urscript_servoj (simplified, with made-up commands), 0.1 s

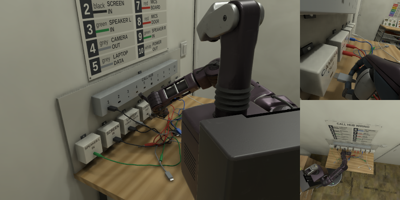R joints 103 2 -124 81 -121 69 -23, 621 45 920, 41 31 -86, 61 -80 1, 5, tips 14 26 91, 15 51 92, 5 38 53, -9 36 47, -19 35 42. Torso joints 623. Base. Camera -319 229 1422, 90 -16 -40, -20 -98 -5
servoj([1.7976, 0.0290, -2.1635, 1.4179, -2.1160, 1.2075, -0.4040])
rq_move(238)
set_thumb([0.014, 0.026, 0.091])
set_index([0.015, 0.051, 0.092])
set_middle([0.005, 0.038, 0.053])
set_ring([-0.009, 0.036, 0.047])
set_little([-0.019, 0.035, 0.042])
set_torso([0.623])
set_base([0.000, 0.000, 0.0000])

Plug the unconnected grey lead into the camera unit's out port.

servoj([1.7917, 0.0162, -2.1603, 1.3910, -2.1096, 1.2038, -0.4182])
rq_move(255)
set_thumb([0.016, 0.049, 0.076])
set_index([0.020, 0.028, 0.074])
set_little([-0.018, 0.035, 0.042])
set_base([0.000, 0.000, -0.0001])
